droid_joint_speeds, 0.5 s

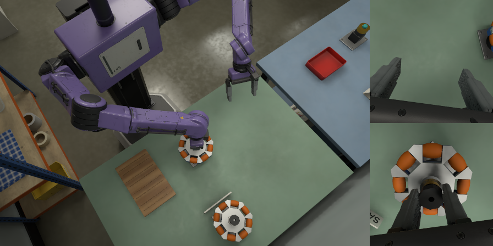R joints 116 2 50 78 107 75 163, 529 7 131, 0 0 -100, -80 61 0, 37. L joints 132 75 47 121 71 66 0, 509 273 189, 42 -21 -88, -46 -89 0, 94. Torso joints 766. Base. Camera 755 -201 1133, -30 21 -93, 64 76 -3

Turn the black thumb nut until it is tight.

[-0.08, 0.06, 0.11, 0.00, -0.17, 0.08, -1.90, 0.50, 0.00, 0.00, 0.00, 0.00, 0.00, 0.00, 0.00, 0.00, 0.000, 0.000, 0.000, 0.000]
